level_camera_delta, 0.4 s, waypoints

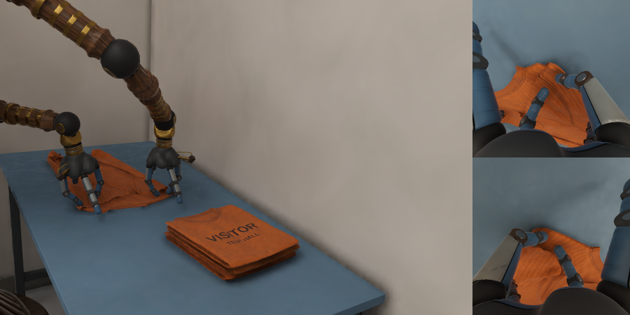R -232 665 1649, 0 100 0, -84 0 -54, 26, tips 0 -23 180, 146 0 157, 0 22 179, -146 0 157. L -479 661 1514, 17 98 12, -83 21 -52, 25, tips 0 25 181, 146 0 157, 0 -20 179, -146 0 157. Base. Camera 1489, 2 30 96, 100 -7 0

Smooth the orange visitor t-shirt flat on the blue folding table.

R499479500500500500509t500496499i500500500m500505499r500500500 L498480502498500502499t500498499i500500500m500499500r500500500 B500500500
